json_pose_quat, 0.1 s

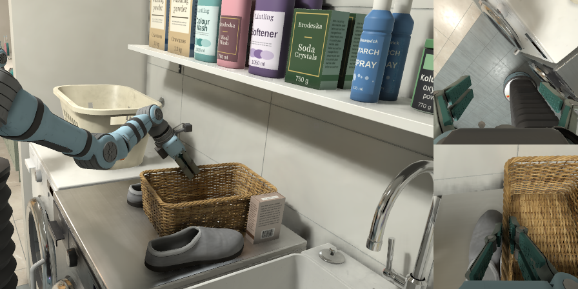R 601 -440 118, 40 -47 -79, -78 -62 -3, 13. L 552 212 178, 0 0 -100, 0 -100 0, 120. Camera -548 -740 580, 94 18 -30, 22 -97 8
{"right": {"position": [0.601, -0.440, 0.118], "rotation": [0.129, 0.849, -0.415, 0.301], "gripper": 0.013}, "left": {"position": [0.552, 0.212, 0.178], "rotation": [0.000, -1.000, 0.000, 0.000], "gripper": 0.120}}

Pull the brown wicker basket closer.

{"right": {"position": [0.603, -0.436, 0.117], "rotation": [0.123, 0.848, -0.418, 0.303], "gripper": 0.008}}
